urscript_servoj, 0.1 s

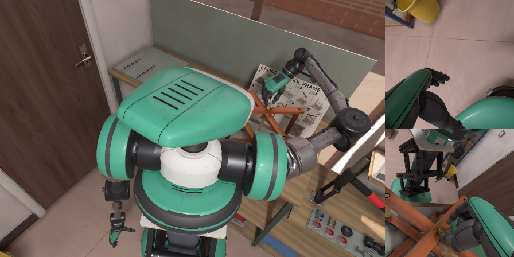R joints 110 62 -99 85 130 -99 -92, 433 -298 1167, 5 -6 -100, -49 87 -8, 10, tips 15 29 125, 15 64 125, 6 44 74, -10 40 66, -21 39 59. L joints -4 9 19 11 2 -17 91, -5 332 445, 5 -47 -88, 40 -80 45, 96, tips 15 12 123, 21 -106 124, 4 -106 125, -13 -107 122, -28 -104 102. Torso joints 355. Base. Camera -362 -20 1829, 66 4 -75, 13 -99 6
servoj([1.9177, 1.0864, -1.7345, 1.4786, 2.2762, -1.7316, -1.6144]) # right
rq_move(228) # right
set_thumb([0.015, 0.029, 0.125]) # right
set_index([0.015, 0.064, 0.125]) # right
set_middle([0.006, 0.044, 0.074]) # right
set_ring([-0.010, 0.040, 0.066]) # right
set_little([-0.021, 0.039, 0.059]) # right
servoj([-0.0755, 0.1513, 0.3267, 0.1908, 0.0406, -0.2952, 1.5808]) # left
rq_move(0) # left
set_thumb([0.015, 0.012, 0.123]) # left
set_index([0.021, -0.106, 0.124]) # left
set_middle([0.004, -0.106, 0.125]) # left
set_ring([-0.013, -0.107, 0.122]) # left
set_little([-0.028, -0.104, 0.102]) # left
set_torso([0.355])
set_base([0.000, 0.000, 0.0000])

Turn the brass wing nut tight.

servoj([1.9109, 1.0708, -1.7318, 1.4680, 2.2692, -1.7560, -1.6485]) # right
set_thumb([0.016, 0.029, 0.125]) # right
set_base([0.000, 0.000, 0.0001])
